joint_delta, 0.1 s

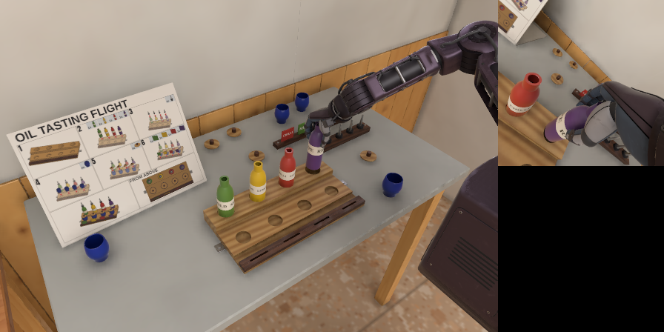R joints 115 31 -125 108 62 -56 89, 544 -83 154, 0 0 -100, 100 0 0, 37, tips 12 15 104, 18 64 105, 4 65 106, -10 59 102, -23 61 92. Torso joints 672. Base. Camera -26 515 766, 63 -41 -66, -55 -83 0

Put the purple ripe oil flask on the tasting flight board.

R478503496492472507510485t501519496i499490498m500492498r500498499l500500500 B500500500
